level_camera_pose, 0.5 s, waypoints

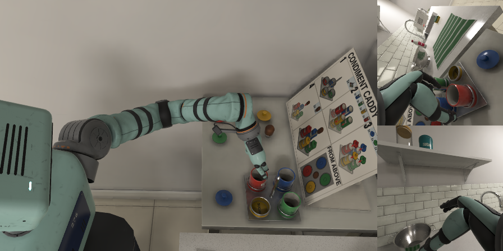R 71 527 -28, 74 51 44, 65 -37 -67, 81, tips 13 -10 103, 18 89 104, 3 89 105. L 191 775 474, 32 94 10, -30 0 95, 39, tips 13 -4 104, 12 -74 105, 5 -37 58. Base. Camera 874, -1 77 63, 100 2 0
R518632243574551544565463433081t500500500i500500500m500500500 L548694369532594510470500595039t500500500i500500500m500500500 B500500500

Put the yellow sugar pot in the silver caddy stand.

L546687394529594517449500586038t500499500m500500504
